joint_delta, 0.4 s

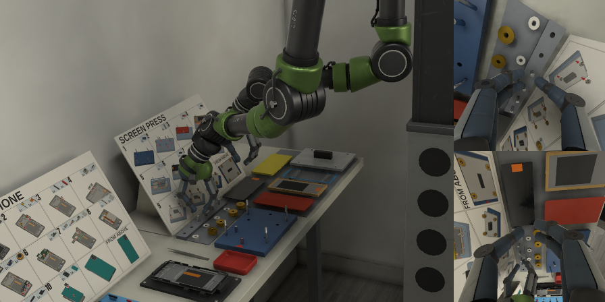R joints -18 -8 96 -14 -49 -157, 460 -122 929, 0 0 -100, -100 -2 0, 16, tips 0 -17 145, 12 16 147, -12 16 147. L joints -27 8 64 -39 -50 -112, 503 62 851, 0 0 -100, 94 35 0, 16, tips 0 17 145, 12 -16 147, -12 -16 147. Torso joints 843. Base. Camera -354 1346 1599, 47 -80 -36, -87 -48 -8

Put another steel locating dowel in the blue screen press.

R500500500500501500501t500500501i500500500m500500500 L503514481495508505501t500501500i500500500m500500500 B500500500
